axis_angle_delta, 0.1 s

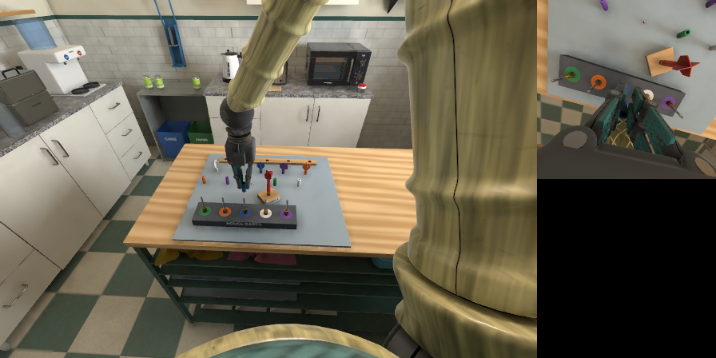R 648 -163 169, 0 0 -100, -41 -91 0, 12. Base. Head -23 41. Camera 128 -32 635, 70 -29 -66, -38 -92 0

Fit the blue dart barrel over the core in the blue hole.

position: -0.6 0.3 0.2; rotation: 0.08 1.00 0.01 0.3; gripper: 0.0
base: 0.0 0.0 0.0
